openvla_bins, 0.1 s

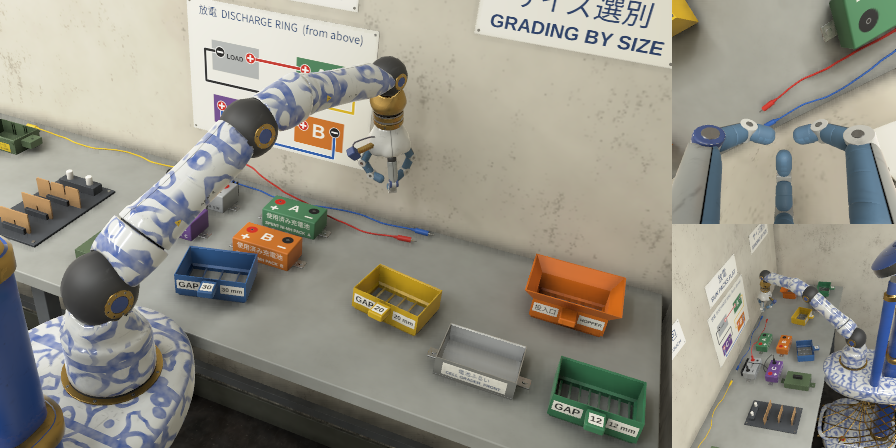R 114 -86 1444, 6 77 64, -9 -63 77, 23, tips 0 -19 132, 17 10 133, -17 10 132. Base. Camera 1690, 6 -84 -54

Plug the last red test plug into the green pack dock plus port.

135 144 137 131 140 137 41 128 128 128 128 128 128 128 128 128 128 128 128
